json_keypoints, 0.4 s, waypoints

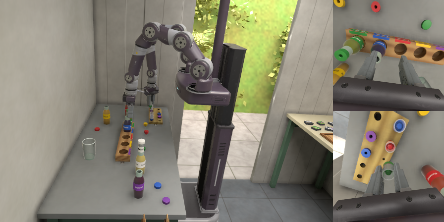R 288 -271 114, -1 0 -100, 83 56 -1, 25. L 411 44 162, 0 0 -100, 0 100 0, 49. Base. Camera 334 1348 744, -9 -92 -39, -99 7 8
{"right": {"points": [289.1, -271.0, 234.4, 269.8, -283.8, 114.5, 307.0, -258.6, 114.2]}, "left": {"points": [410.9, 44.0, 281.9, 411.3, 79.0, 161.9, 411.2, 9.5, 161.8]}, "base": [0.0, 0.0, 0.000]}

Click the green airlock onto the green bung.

{"right": {"points": [332.1, -210.5, 273.5, 324.8, -217.8, 153.6, 337.6, -202.4, 153.5]}, "left": {"points": [370.1, 109.2, 240.0, 370.0, 144.5, 120.1, 369.9, 75.1, 119.8]}}
